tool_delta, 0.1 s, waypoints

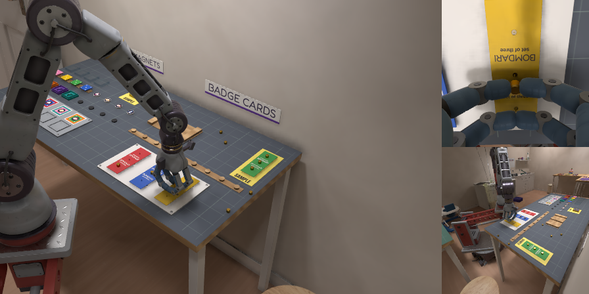R -104 829 937, -1 100 -1, 78 0 -62, 6, tips 18 -11 130, 18 11 130, -18 6 129, -18 -6 129. Base. Camera 1657, 3 58 81, 100 -5 0

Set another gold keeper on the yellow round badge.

R504499508500494500494t500508496i500486491m500488493r500512493 B500500500
